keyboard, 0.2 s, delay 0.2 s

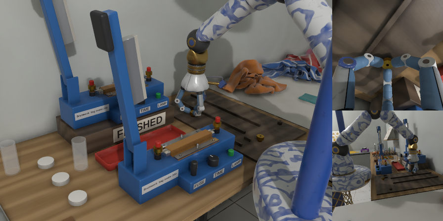R 108 506 1045, -1 100 -1, -64 -1 -77, 18, tips 0 -18 133, 14 8 133, -14 8 134. Base. Camera 528, 1 43 90, 100 -3 0

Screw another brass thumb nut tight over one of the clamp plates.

> a1 r13 s4 x16 thumb 0 2 -1 index -2 -1 -2 middle 1 0 -2
